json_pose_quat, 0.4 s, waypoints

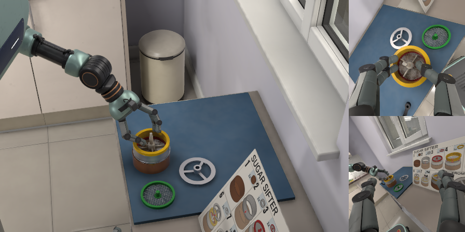R 451 -190 245, 34 94 -7, 88 -34 -34, 126, tips 0 -75 146, 12 74 147, -12 74 147. L 347 287 122, 62 -10 -78, -55 -76 -34, 36, tips 0 27 146, 12 -26 147, -12 -26 147. Camera 648 -853 1266, -14 72 -67, 98 19 0
{"right": {"position": [0.451, -0.190, 0.245], "rotation": [0.482, -0.663, -0.310, -0.482], "gripper": 0.126, "thumb": [0.000, -0.075, 0.146], "index": [0.012, 0.074, 0.147], "middle": [-0.012, 0.074, 0.147]}, "left": {"position": [0.347, 0.287, 0.122], "rotation": [0.066, -0.881, 0.339, -0.325], "gripper": 0.036, "thumb": [0.000, 0.027, 0.146], "index": [0.012, -0.026, 0.147], "middle": [-0.012, -0.026, 0.147]}}

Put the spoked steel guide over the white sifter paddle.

{"right": {"position": [0.450, -0.189, 0.245], "rotation": [0.481, -0.663, -0.311, -0.482]}, "left": {"position": [0.382, 0.286, 0.147], "rotation": [0.053, -0.914, 0.263, -0.305], "gripper": 0.037, "thumb": [0.000, 0.028, 0.146]}}
